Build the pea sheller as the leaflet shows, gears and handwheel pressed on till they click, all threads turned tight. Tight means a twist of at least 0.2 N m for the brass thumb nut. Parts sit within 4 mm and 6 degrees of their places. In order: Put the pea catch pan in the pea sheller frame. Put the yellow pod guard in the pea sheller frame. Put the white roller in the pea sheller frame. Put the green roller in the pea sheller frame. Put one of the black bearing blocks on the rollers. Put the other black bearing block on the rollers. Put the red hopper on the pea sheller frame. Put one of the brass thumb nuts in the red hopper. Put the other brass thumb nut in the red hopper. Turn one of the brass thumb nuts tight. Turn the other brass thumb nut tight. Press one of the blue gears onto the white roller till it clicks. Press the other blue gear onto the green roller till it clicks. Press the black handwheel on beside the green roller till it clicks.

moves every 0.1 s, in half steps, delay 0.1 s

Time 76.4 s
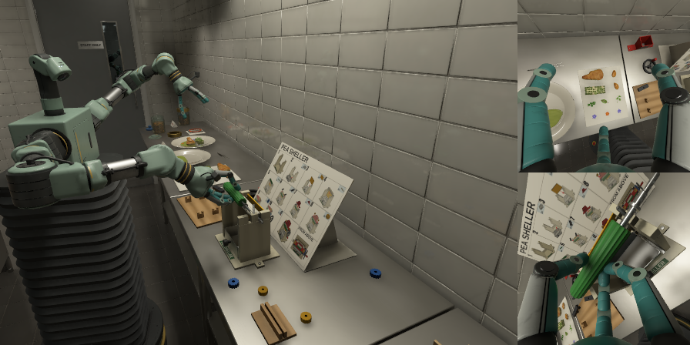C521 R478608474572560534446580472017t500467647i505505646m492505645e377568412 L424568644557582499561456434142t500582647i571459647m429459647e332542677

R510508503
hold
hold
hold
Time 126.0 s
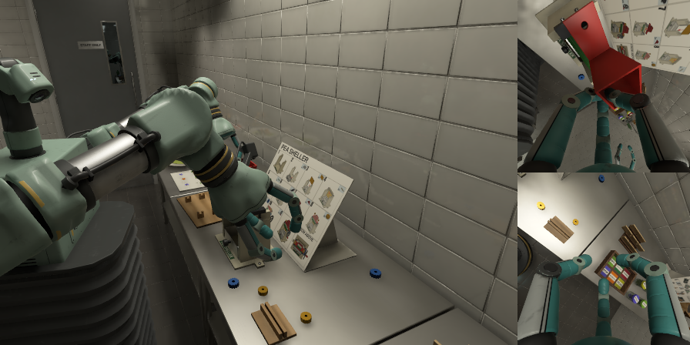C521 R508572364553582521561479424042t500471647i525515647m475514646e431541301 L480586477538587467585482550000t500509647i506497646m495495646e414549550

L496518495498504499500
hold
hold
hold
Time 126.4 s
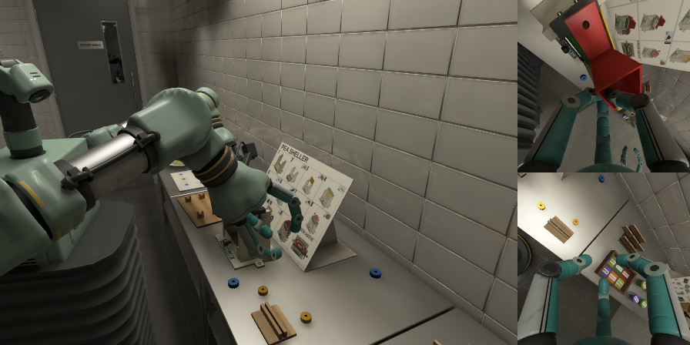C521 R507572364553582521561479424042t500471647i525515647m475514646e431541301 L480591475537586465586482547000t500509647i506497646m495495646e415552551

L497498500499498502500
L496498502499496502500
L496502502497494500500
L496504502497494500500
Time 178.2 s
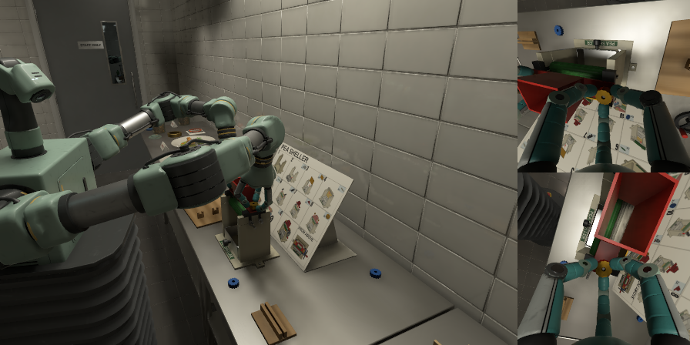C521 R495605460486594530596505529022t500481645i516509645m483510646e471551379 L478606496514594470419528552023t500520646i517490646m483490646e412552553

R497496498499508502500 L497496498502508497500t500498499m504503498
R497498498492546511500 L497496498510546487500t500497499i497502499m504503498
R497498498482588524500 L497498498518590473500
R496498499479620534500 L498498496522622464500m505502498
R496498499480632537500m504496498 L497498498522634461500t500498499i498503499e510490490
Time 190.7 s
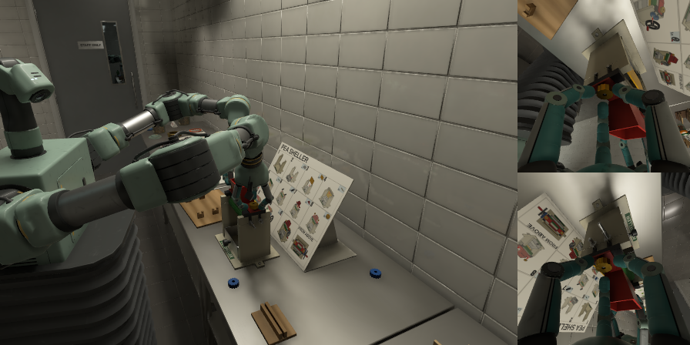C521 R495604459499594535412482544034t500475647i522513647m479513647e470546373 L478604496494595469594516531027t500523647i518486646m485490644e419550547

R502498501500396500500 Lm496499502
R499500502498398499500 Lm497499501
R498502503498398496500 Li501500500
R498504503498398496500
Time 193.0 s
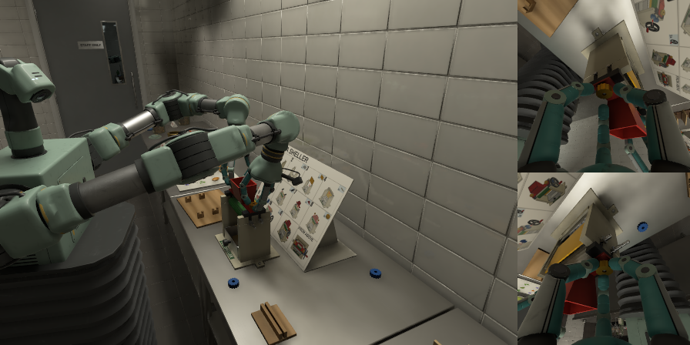C521 R495606460469595508432484429019t500483646i515508646m484509646e465551403 L478604496495595468593516533034t500525647i522487647m479487646e419550548

R495498494501536498500t500518490i476487484m523487485
R495498494500552500500t500520489i474487483m524486484
R493498492500562500500t500521489i473487482m525484483 L497496498
R493498492500566500500t500520489i473489483m523484484
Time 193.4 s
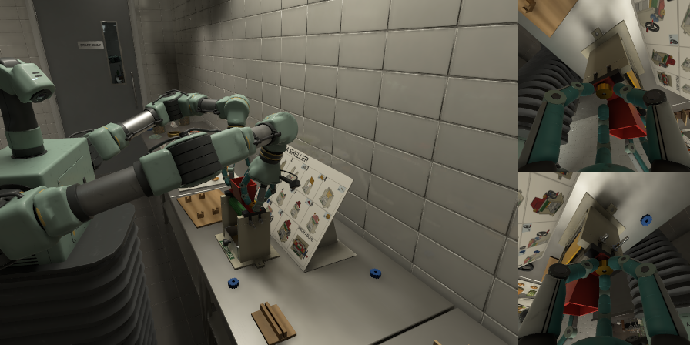C521 R495606460472595515417484446018t500484646i516506646m485511645e467550397 L478604496495595468593516533034t500525647i522487647m479487646e419550547

R493500492500568500500t500520488i472491482m523482483
R492500494500568500500t500523487i469492480m525479480
R492502494500568500500t500524485i467493478m522479482
R492502494500568500500i466495478m521477482
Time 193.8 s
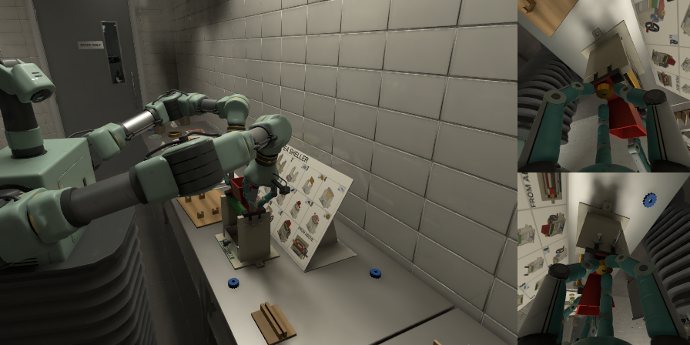C521 R495606460480595525403484483016t500484646i517501645m490512644e470549386 L478604496495595468593516533034t500525647i522487647m479487646e419550548

R492502494500568500500m520476482
R491502496498568499500i465497479m520474482
R490502497497570500500
R491502498497570500500i465499479m519471481
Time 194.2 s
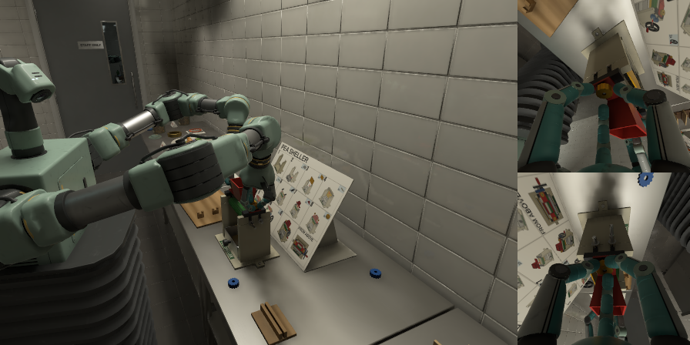C521 R495606460492595531404484522016t500485645i516501645m490514644e470548377 L478604496495595468593516533034t500525647i522487647m479487646e418550548

R491502498499570502500
R491502498498570499500t501523486i465501480m517468480
R492502501498564499500t501522486i466504480m517465479
R495500504497554500500t500521488i472494480m523475480
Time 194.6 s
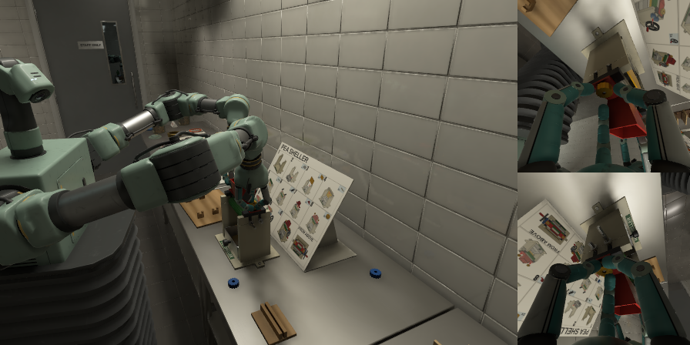C521 R495606459505594533421483559015t500487644i514497644m491517644e469546373 L478604495495595468593516533034t500525647i522487647m479487646e418550548

R496500505497540500500
hold
hold
hold
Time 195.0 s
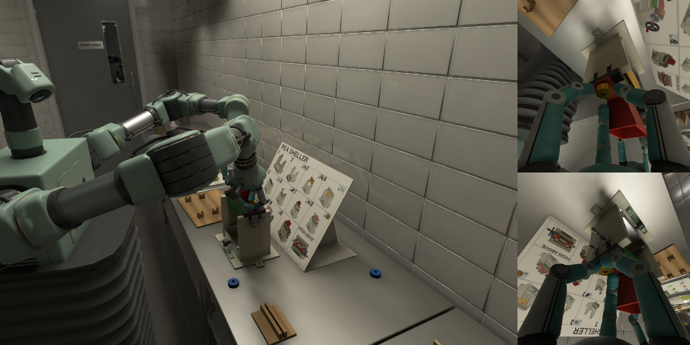C521 R495606459511595531436483575016t500487644i514494643m496519643e469543373 L478604496495595468593516533034t500525647i522487647m479487646e419550548

hold
R493498502t500520488i473496481m518475482
R493494502t500513493i479499488m513478488
R494492501501490498500t500500499i493507498m499487498
R494490501504476498500t500490502i505514503m487494503
R497490500504446498500t500489502i508517504m483496504
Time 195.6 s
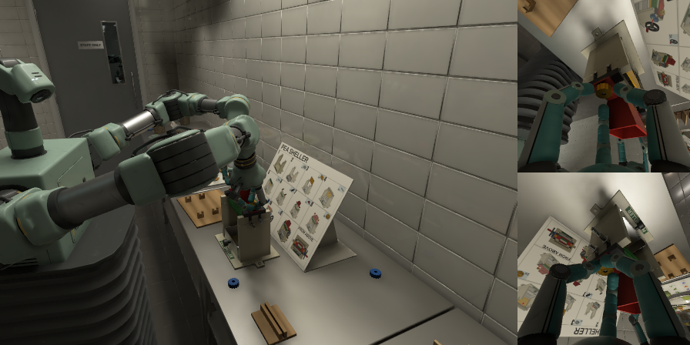C521 R495606459511595531436483575017t500486644i515494643m496519643e469543374 L478604496495595468593516533034t500525647i522487647m479487646e418550548

R503492500503420500500t500491502i508517503m483497504
R505496496502404501500t500496501i505510502m491498502
R506496499502398501500t500500501i500503500m497498500
R503496500503396500500t500501500
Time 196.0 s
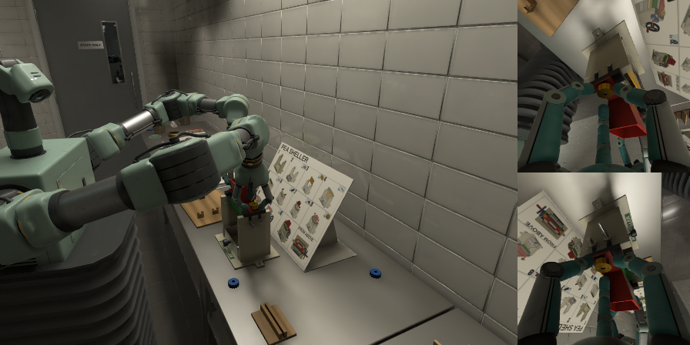C521 R495605460498594535411482543034t500475647i523513647m479512647e470547373 L478604496495595468593516533034t500525647i522487647m479487646e418550548

R499498502501396498500i498498500m501501500
R498500503500396497500m500502501
R498502503498398496500
R498504503496398495500m499502501
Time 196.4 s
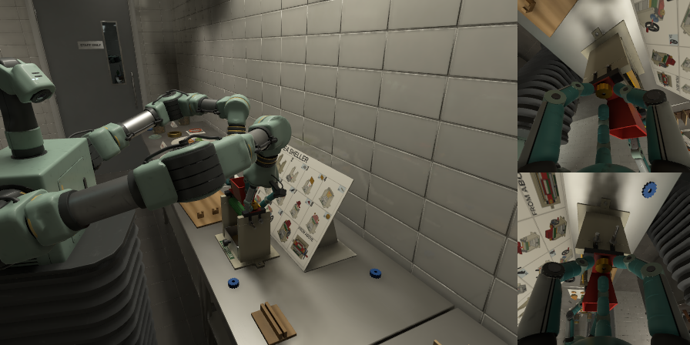C521 R495605460478594527403482483032t500476647i521512647m480511646e470550384 L478604496495595468593516533034t500525647i522487647m479487646e418550548

R499506502496402495500
R497504500498426496500m500500499
Rm500499500
R496498495501486498500m500499500
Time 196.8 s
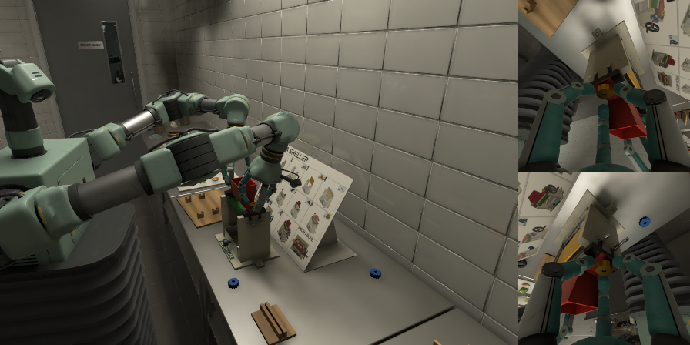C521 R495606460469595510428483433032t500476647i521512647m479513647e466551401 L478604496495595468593516533034t500525647i522487647m479487646e418550548

hold
hold
Rt500503500i497498500m503499500
Rt500505500i495497500m505497500
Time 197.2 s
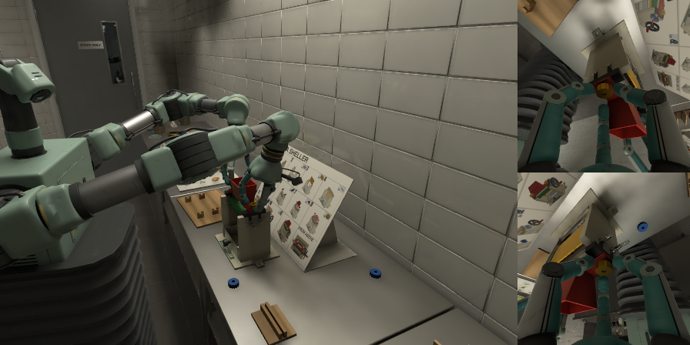C521 R495606460469595508432484429032t500476647i521512647m479512647e465551403 L478604496495595468593516533034t500525647i522487647m479487646e419550548

Rt500505500i495497500m505497500
Rt500505500i495497500m505497500
Rt500505500i499500499m501500499
Rt500503500
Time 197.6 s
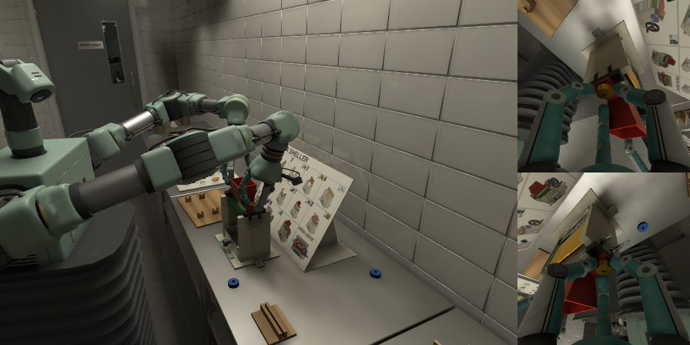C521 R495606460469595508432484429023t500481647i517510648m482510648e465551403 L478604496495595468593516533034t500525647i522487647m479487646e419550548

Rt500508496i487493494m513493494
R494500495t500517490i475485485m525485485
Rt500525484i466480475m534480475
hold
Ri468482476
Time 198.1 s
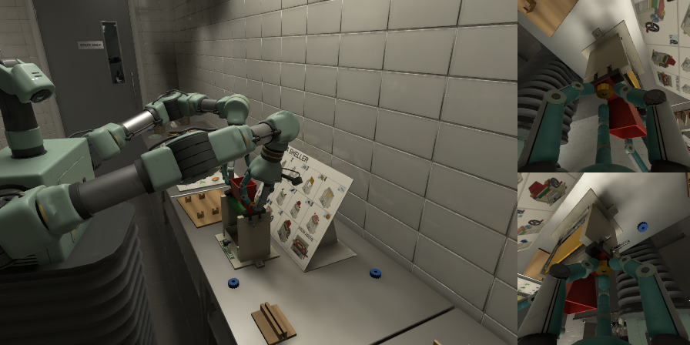C521 R495606460469595508432484429019t500484646i515508646m484509646e465551402 L478604496495595468593516533034t500525647i522487647m479487646e419550548

R495500496i468483476m531482476
Rm531482477
hold
Ri467484476m527483481
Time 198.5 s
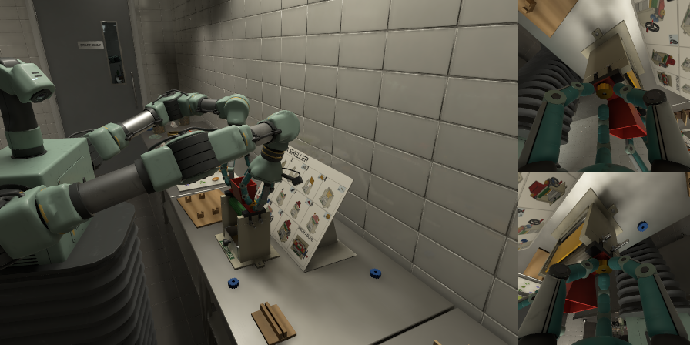C521 R495606460469595508432484429016t500484646i516507646m488508644e465551403 L478604496495595468593516533034t500525647i522487647m479487646e419550548

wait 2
R495502496500510497500
R494502495500524497500
R495502494500542497500i467483475m526483482
R495502494500556497500
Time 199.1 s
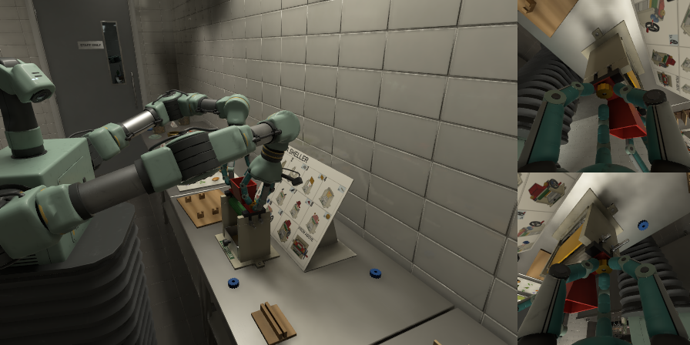C521 R495606460469595510428484432016t500484646i516507647m488508644e466551401 L478604496495595468593516533034t500525647i522487647m479487646e419550548

R495502494498564499500
R493502492498568499500t500526484i466485475m522480482
R494504491498570499500
R494504491500570497500t501526484i464489475m518477483
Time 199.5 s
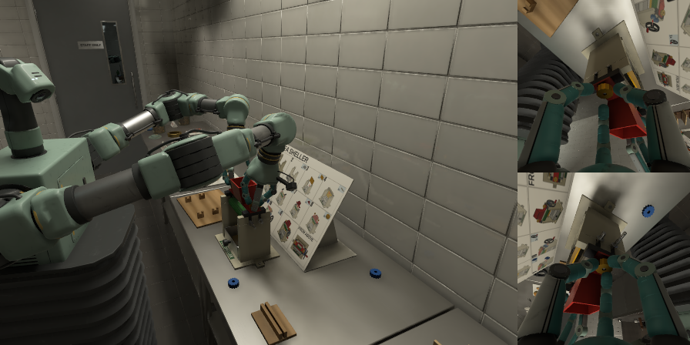C521 R495605460474595519410483461017t500483646i518504646m492511644e469550391 L478604496495595468593516533034t500525647i522487647m479487646e419550548

R494504491500570497500t501526484i462491475m516475484
R492504494501570498500t501526484i464493477m517472482
R491504498500570500500t501524485i466495478m518469480
R491502498500570500500t501524485i467497478m518467480
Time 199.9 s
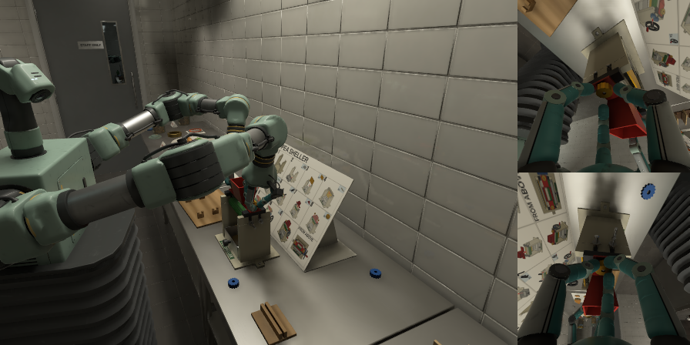C521 R495606459485595528401484500015t500485645i514500645m492515645e470549380 L478604495495595468593516533034t500525647i522487647m479487646e419550548

R492502501497570500500t501524485i466499479m516464480
R490502500497570500500t501524485i466501479m513462480
R490502500498570499500t501525484i466503479m511460479
R492502501498570499500t502524485i466506480m511459479
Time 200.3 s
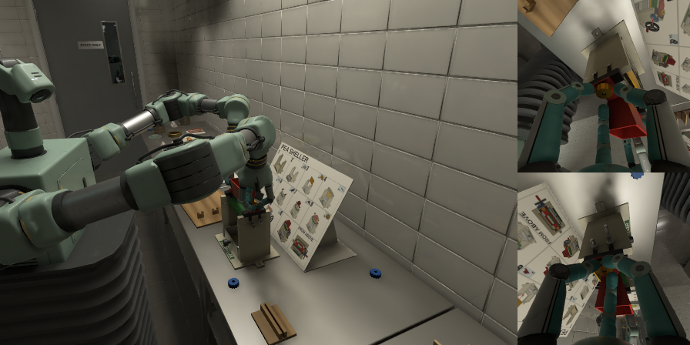C521 R495606459497595532410484540015t500486644i513497644m496518643e470547375 L478604496495595468593516533034t500525647i522487647m479487646e419550548

R492500504498562499500t502523485i467508480
R494500505498550499500t500519489i472495479m519471481
R492500507498532499500
hold
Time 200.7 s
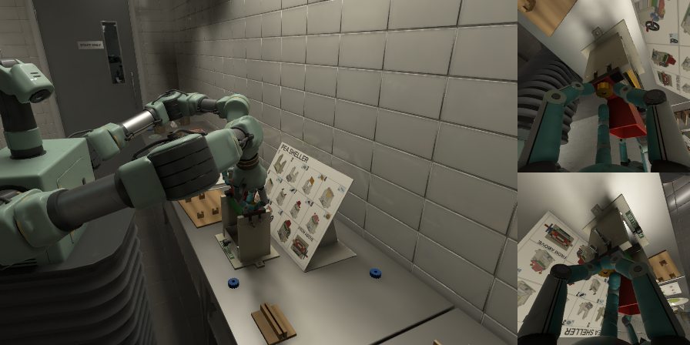C521 R495606459509595531431483570014t500489643i512495643m500520642e469544373 L478604495495595468593516533034t500525647i522487647m479487646e419550548

R494500505498506499500
hold
hold
R495496504i473496480m514473483
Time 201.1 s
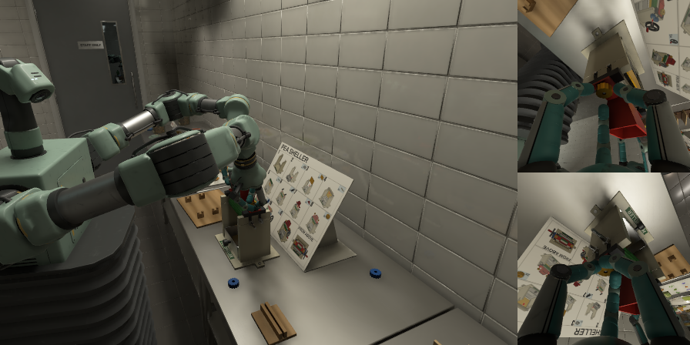C521 R495606459511595530437484576015t500488644i512493643m502520641e469543374 L478604495495595468593516533034t500525647i522487647m479487646e419550548

R495494504t500514492i477498485m510476488
R493492502501488498500t500502499i491506496m497483498
R493490502504476498500t500490502i506514502m483492504
R496490502507448498500t500488503i510517504m478495506
R502490501506422499500t500489503i511520505m477496506
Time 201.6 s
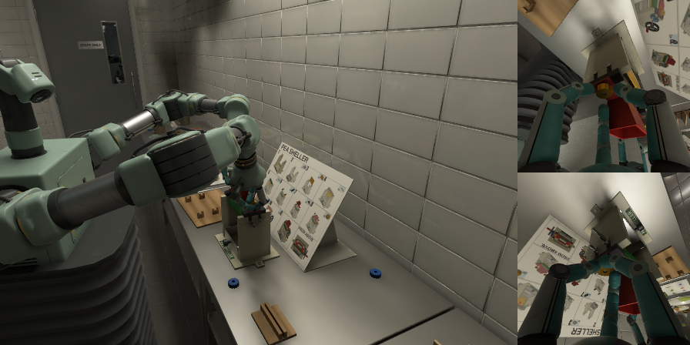C521 R494606459510595531432483572017t500484645i514494642m499518642e469544373 L478604496495595468593516533034t500525647i522487647m479487646e418550548

R504496498503402500500t500495501i508514503m485497503
R504496498502396501500t500499500i501505501m495498501
R503496500502394501500t500501500i498500500m500499500
R499498502500396500500t500501500
